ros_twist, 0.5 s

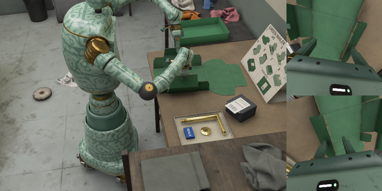R 504 -110 142, -1 41 -91, 0 91 41, 50. L 500 137 154, 2 -42 -91, -1 91 -42, 108. Base. Camera 311 -1563 1282, -2 75 -66, 100 -3 -6

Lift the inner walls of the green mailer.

right_twist: {linear: {x: 0.001, y: -0.092, z: -0.021}, angular: {x: 0.00, y: 0.00, z: 0.00}}
right_gripper: {position: 0.050}
left_twist: {linear: {x: -0.002, y: 0.094, z: -0.023}, angular: {x: 0.00, y: 0.00, z: 0.00}}
left_gripper: {position: 0.108}
cmd_vel: {linear: {x: 0.000, y: 0.000}, angular: {z: 0.000}}
